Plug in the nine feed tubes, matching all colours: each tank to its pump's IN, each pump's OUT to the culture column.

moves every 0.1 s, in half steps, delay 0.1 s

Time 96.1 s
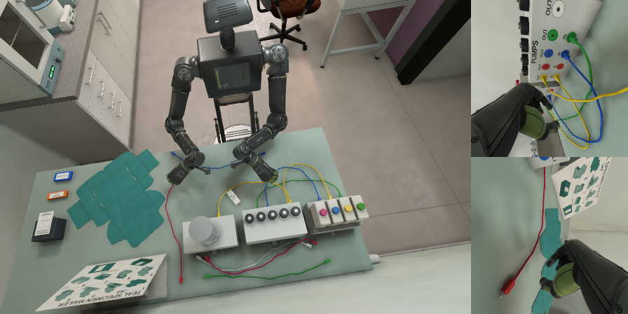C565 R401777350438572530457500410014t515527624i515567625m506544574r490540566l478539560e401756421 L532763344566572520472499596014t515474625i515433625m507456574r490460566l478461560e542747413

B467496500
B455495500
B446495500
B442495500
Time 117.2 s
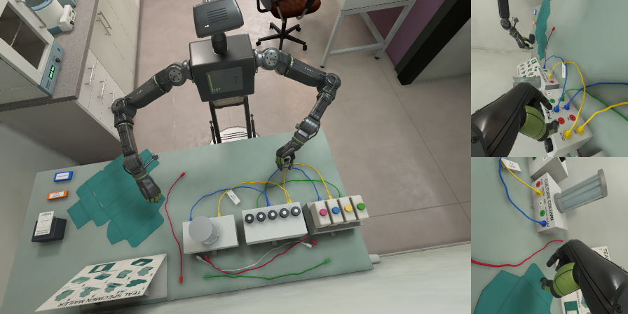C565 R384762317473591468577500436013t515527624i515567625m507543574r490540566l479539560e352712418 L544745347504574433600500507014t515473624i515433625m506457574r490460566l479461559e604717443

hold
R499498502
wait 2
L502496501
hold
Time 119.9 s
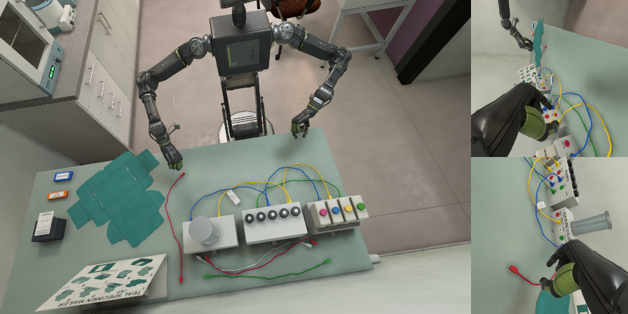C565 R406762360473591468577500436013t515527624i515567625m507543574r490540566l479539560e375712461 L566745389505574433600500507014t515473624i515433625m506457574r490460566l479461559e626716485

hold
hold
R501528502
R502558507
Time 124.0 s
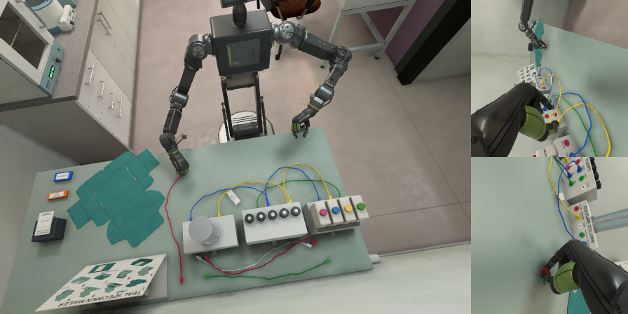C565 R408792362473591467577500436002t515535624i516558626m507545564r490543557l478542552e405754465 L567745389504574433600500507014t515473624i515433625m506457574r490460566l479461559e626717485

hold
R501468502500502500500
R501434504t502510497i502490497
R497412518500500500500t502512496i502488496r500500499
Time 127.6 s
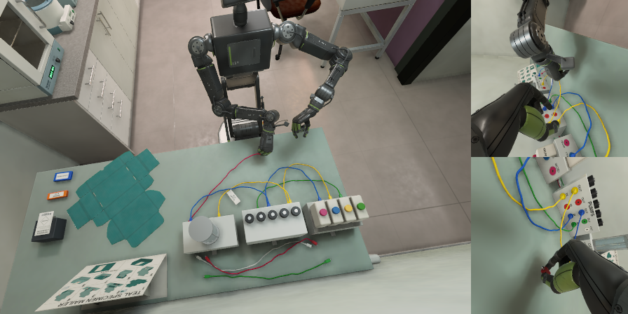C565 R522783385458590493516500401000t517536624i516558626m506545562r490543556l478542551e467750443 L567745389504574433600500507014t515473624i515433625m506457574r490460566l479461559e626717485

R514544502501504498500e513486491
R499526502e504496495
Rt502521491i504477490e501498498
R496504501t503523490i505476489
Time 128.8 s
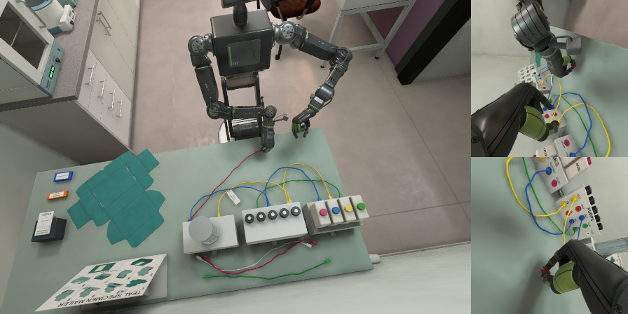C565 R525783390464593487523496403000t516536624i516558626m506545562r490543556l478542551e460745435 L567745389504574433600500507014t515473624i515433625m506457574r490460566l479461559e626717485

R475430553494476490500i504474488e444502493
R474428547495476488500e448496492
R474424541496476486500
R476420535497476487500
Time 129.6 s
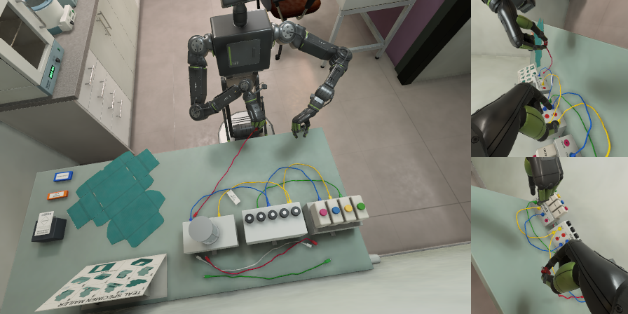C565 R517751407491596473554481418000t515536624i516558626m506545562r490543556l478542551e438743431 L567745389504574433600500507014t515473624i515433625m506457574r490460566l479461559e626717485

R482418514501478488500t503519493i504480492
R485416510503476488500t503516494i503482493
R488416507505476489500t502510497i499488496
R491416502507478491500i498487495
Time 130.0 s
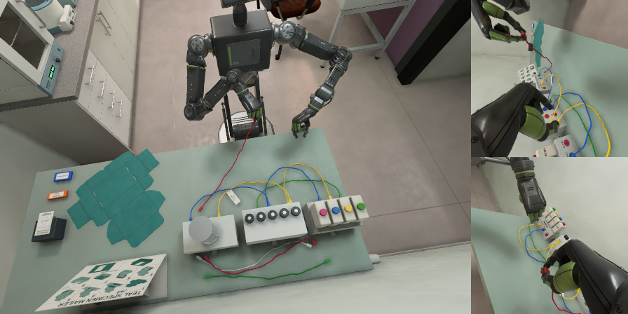C565 R513731410507596475567477430001t515536624i518558626m506545562r490543556l478542551e433736427 L567745389504574433600500507014t515473624i515433625m506457574r490460566l479461559e626717485

R494416498506478493500t503511497i501488496
R497416497507478496500e493436465
R497416495507478496500e487428465
R495416495507478496500t501513495i502487495
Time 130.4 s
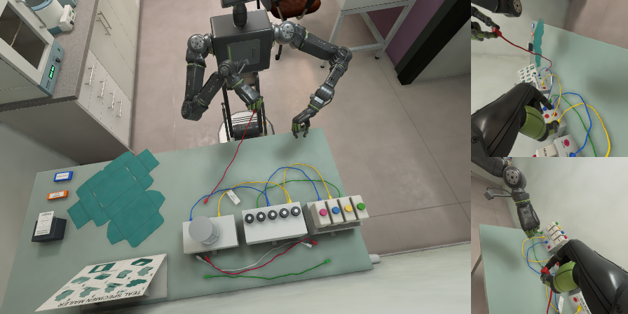C565 R513712410515597481577477441002t517535624i516558626m506545562r490543556l478542551e433726421 L567745389504574433600500507014t515473624i515433625m506457574r490460566l479461559e626717485

R495422495507480496500t500512496i501488496e498444479
R497432495505482495500e486444484
R497446497504486495500t501511496e491458489
R496468499503492497500
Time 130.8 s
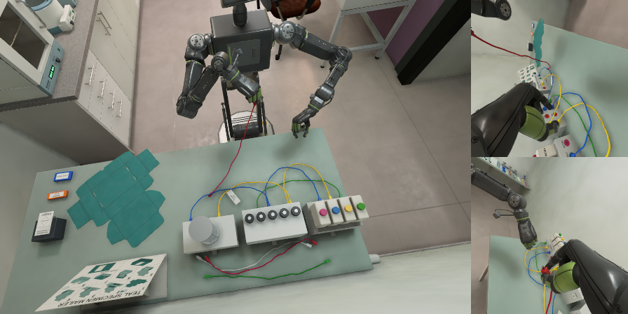C565 R513698409520597488584477451001t516536624i516559626m506545562r490543556l478542551e431712415 L567745389504574433600500507014t515473624i515433625m506457574r490460566l479461559e626716485

hold
hold
hold
hold
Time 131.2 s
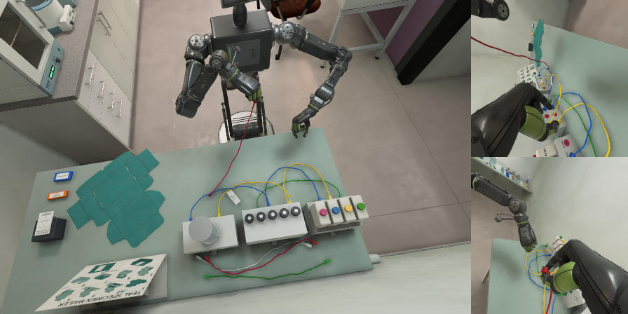C565 R513694408522597490585476454001t516536624i516559626m506545562r490543556l478542551e431710415 L567745389504574433600500507014t515473624i515433625m506457574r490460566l479461559e626717485

hold
R495500503
hold
R496500501
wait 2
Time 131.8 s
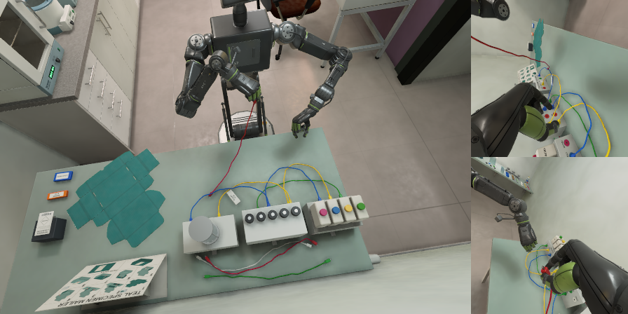C565 R513695408522597490585476453001t516536624i516559626m506545562r490543556l478542551e431710415 L567745389504574433600500507014t515473624i515433625m506457574r490460566l479461559e626717485

hold
Rt500511497 B499503500
B497513500
B495526500
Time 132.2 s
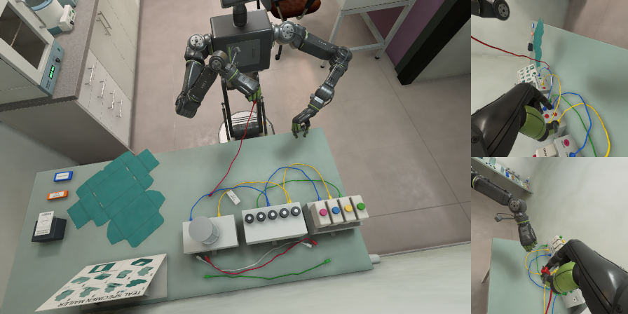C565 R513695408522597490585476453002t516536624i516558626m506545562r490543556l478542551e431710415 L567745389505574433600500507014t515473624i515433625m506457574r490460566l479461559e626717486

B493537500
B491545500
R509498505499500502500 B490549500
B490549500
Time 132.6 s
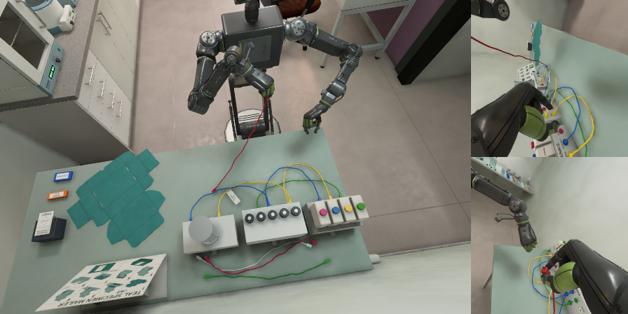C565 R527695413522597490585476453002t516536624i516559626m506545562r490543556l478542551e446710420 L581745394505574433600500507014t515473624i515433625m506457574r490460566l479461559e641716491

B491543500
R490498499 B493534500
B495522500
B498510500
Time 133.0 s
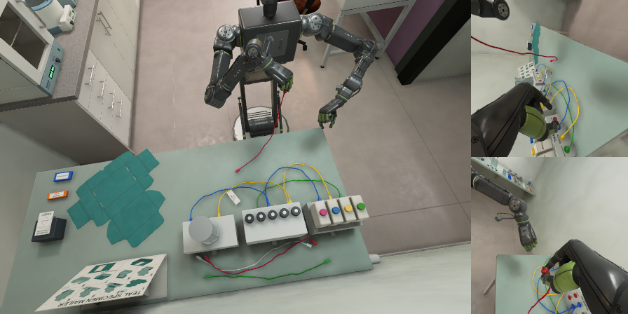C565 R547695420521597490585477453002t516536624i516559626m506545562r490543556l478542551e464710427 L601745401504574433600501507014t515473624i515433625m506457574r490460566l479461559e659717497

hold
hold
hold
hold
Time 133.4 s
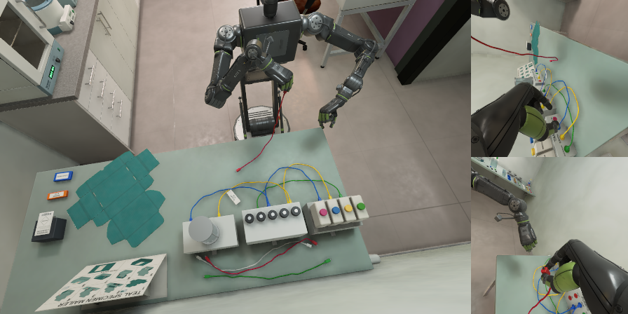C565 R547695420522597490585476453002t516536624i516559626m506545562r490543556l478542551e465710428 L602745401504574433600500507014t515473624i515433625m506457574r490460566l479461559e661717497

hold
hold
hold
hold
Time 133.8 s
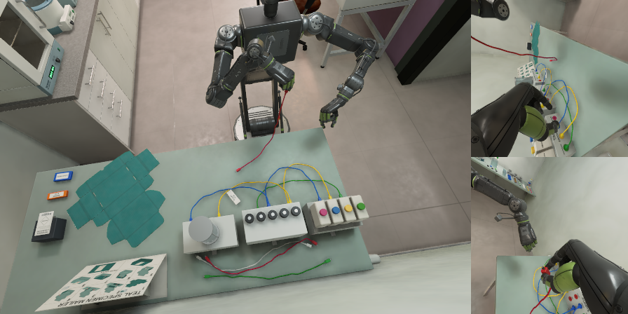C565 R548695421521597490585477453002t516536624i516559626m506545562r490543556l478542551e466710427 L603745402504574433600500507014t515473624i515433625m506457574r490460566l479461559e662717498

hold
hold
R510526503496508501500 L507498504500498500500
R519554499489516501500t499511496i502487495 L515498504500496500500
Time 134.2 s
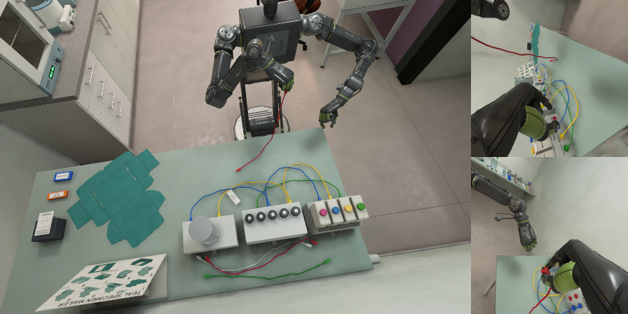C565 R548695421521597490585477453002t516536624i516559626m506545562r490543556l478542551e466710427 L602745401504574433600500507014t515473624i515433625m506457574r490460566l479461559e662717498

R526576497485522502500 L521498506500494500500
R528588495485526502500 L523498506500492500500
R532594497485526502500 L523498506500492500500
R532596497482526503500t502515495i503486495 L524496505498492499500
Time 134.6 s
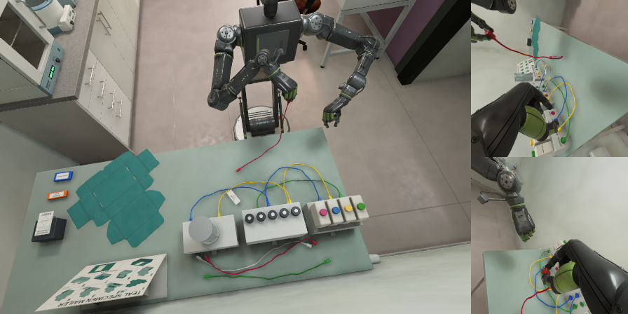C565 R554711419517596478577473443002t514535624i516558625m506545562r490543556l478542551e468719430 L607745402507574433599501511014t515473624i515433625m506457574r490460566l479461559e663715501

R533596495482528503500t502514496i502487496 L526496505498492499500
R533596495484528504500t502516494i502485494 L526498505501494498500
R532596490488528507500t503518493i503482492 L524498505501492498500
R532596488491526510500t503521492i504479491 L524496505500492500500
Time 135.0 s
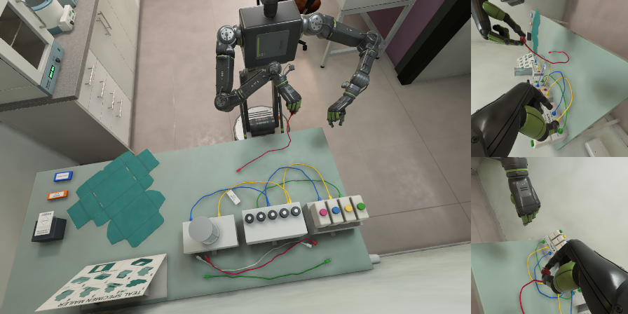C565 R562736417506593463564468430001t514536624i516558626m506545562r490543556l478542551e474730434 L614745403512574434598500518014t515473624i515433625m506457574r490460566l479461559e664713504

R535594485498524514500t503518493i503482493 L525496507500492500500
R536594483507524519500t504520492i501480491e562518515 L525498507500492500500
R534592481512524522500t505518494i500482493 L526498505500492500500
R535590479514522523500t506520492i503479491 L526498505500492500500
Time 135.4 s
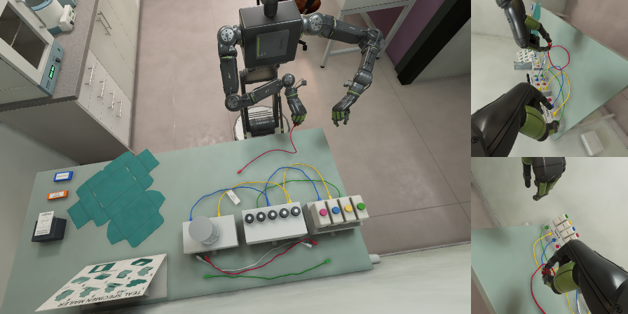C565 R569755413490593464554474420001t513536623i517558625m506545562r490543556l478542551e486737439 L620745404515574434597500523014t515473624i515433625m506457574r490460566l479461559e666710508

R537592479514520523500t506523490i504477490e575486506 L526496505500492500500
R534592481514520523500t506526489i505475489e578466497 L524496505500492500500
R528582481514518518500e575478508 L521496506500494500500
R521576485511516513500t505525489i504474488e566496525 L519498505498494499500
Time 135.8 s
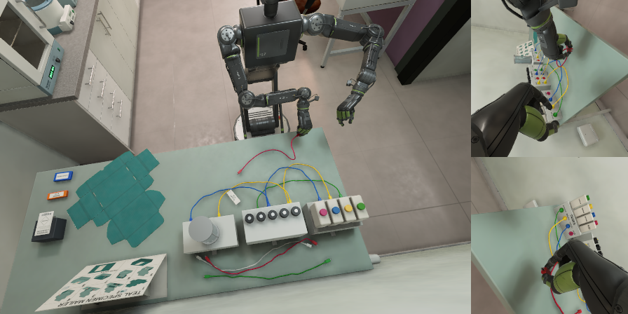C565 R577778408466592479542494409000t515536624i516558626m506545562r490543556l478542551e503735441 L627745405519574436596501530014t515473624i515433625m506457574r490460566l479461559e667707511

R510564494506508508500i505475488 L513496504
R502548501 L507496504501498498500
R498526501
Rt504518493i503482493 L498498501500498500500
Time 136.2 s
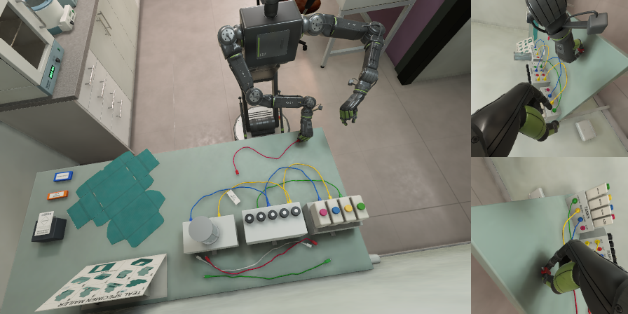C565 R579790407460590484537500407000t515536624i516558625m506545562r490543556l478542551e512736446 L630745405521574436595500532014t515473624i515433625m506457574r490460566l479461559e667705513

Rt504515495i503485495
Rt504518493i503483493
Rt504521492i504480492 L498498501
Rt503523490i504477490
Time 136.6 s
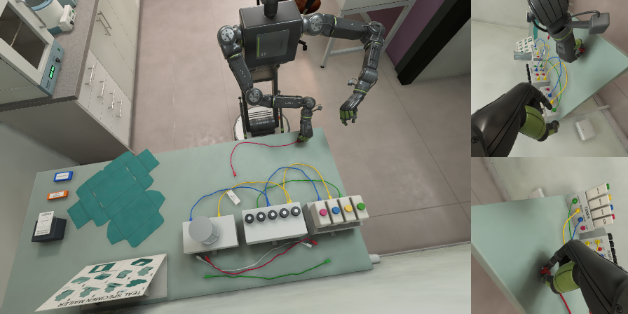C565 R579791407461590484537500407001t516536624i516558626m506545562r490543556l478542551e512736446 L630745405522574436594500533014t515473624i515433625m506457574r490460566l479461559e667705513

Rt503526489i503475488
Ri501474488
Rt504525489i503475488
hold
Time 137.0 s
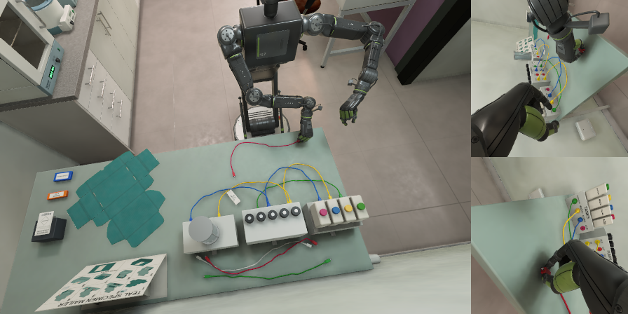C565 R579791407461591484537500407000t516536624i517557626m506545562r490543556l478542551e512736446 L630745405522574436594500533014t515473624i515433625m506457574r490460566l479461559e667705513

hold
hold
hold
Le496516499
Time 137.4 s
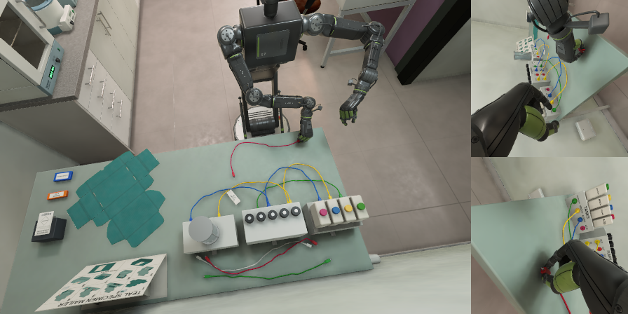C565 R579791407461590484537499407000t516536624i518558626m506545562r490543556l478542551e512736446 L630745405522574436594500533014t515473624i515433625m506457574r490460566l479461559e667705513

Le493532502
L496498501e490540499
Le486548498
Le482556497
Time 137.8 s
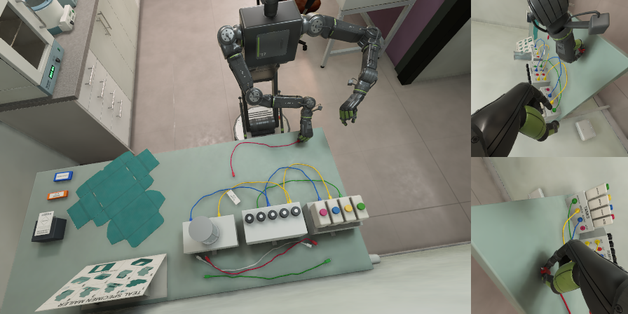C565 R579791407461590484537499407000t516536624i518558626m506545562r490543556l478542551e512736446 L630745405522574436594501533014t515473624i515433625m506457574r490460566l479461559e666711513

Le476562495
Rt505525489i503475488 Le471566492
L496498501e464570486
L496498501e459570482
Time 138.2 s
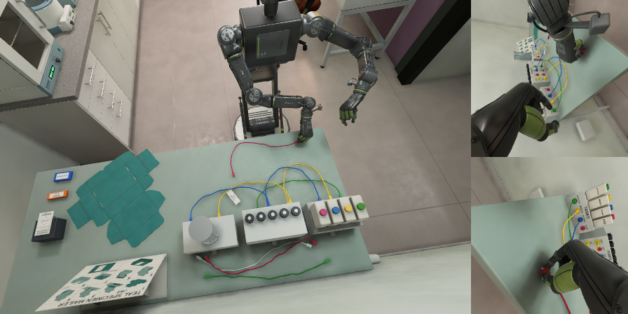C565 R579791407461591484537500407000t516536624i517558626m506545562r490543556l478542551e512736446 L630745405522574436594501533014t515473624i515433625m506457574r490460566l479461559e661724512

Le454568479
Le449566473
Le444562470
Le441556465
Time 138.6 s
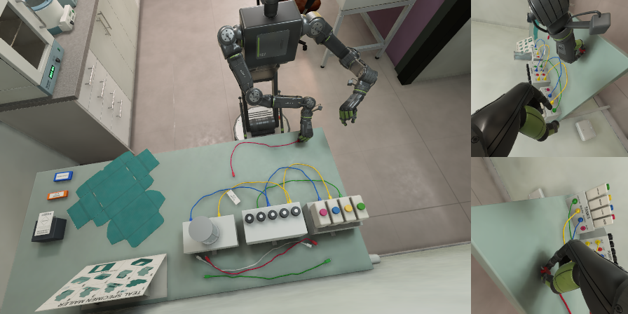C565 R579791407461591484537500407000t517536624i516558625m506545562r490543556l478542551e512736446 L630745405522574436594501533014t515473624i515433625m506457574r490460566l479461559e651740508

Le438550462
Rt503523491i504478491 Le437544459
Rt504525489i505475489 L496496501e456526471
Rt503525489 Le485508487
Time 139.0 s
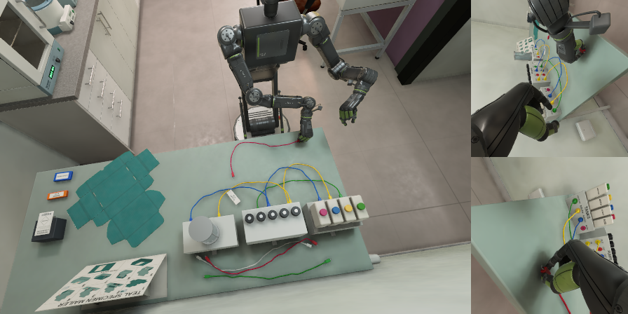C565 R579791407461591484537500407001t517536624i516558626m506545562r490543556l478542551e512736446 L630745405522574436594501533014t515473624i515433625m506457574r490460566l479461559e637752500

hold
hold
L499496502500502500500
Rt502519493i504481492 L498498501
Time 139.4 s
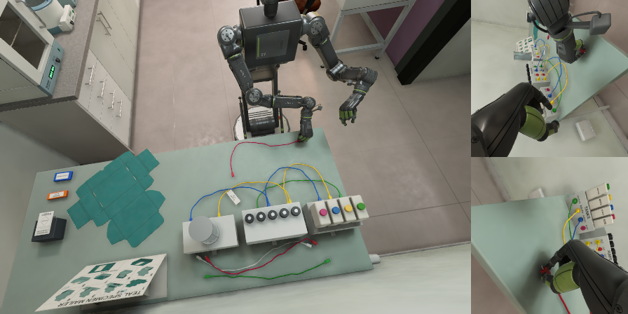C565 R579791407461591484537500407000t517536624i516558626m506545562r490543556l478542551e512736446 L630745405522574436594500533014t515473624i515433625m506457574r490460566l479461559e635753499

Rt501507498i501493498
Rt500499500i499501500
Rt500497500i498503500
Rt500496500i499505500
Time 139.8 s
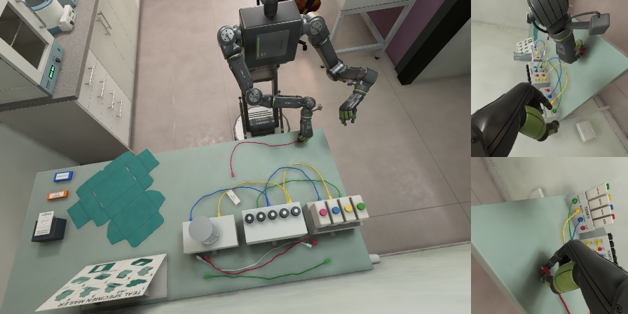C565 R579791407461591484537500407003t517534624i516559626m506545562r490543556l478542551e512736446 L630745405521574436595500532014t515473624i515433625m506457574r490460566l479461559e635753499

Rt499491500i499509499m500499505r500498504l501498504
Rt498490500i499510499m500498507r500499504l500499503
Rt498491500i499509499m500497506r500498507l501498506
Rt499493500i500502500m500499505l500500503
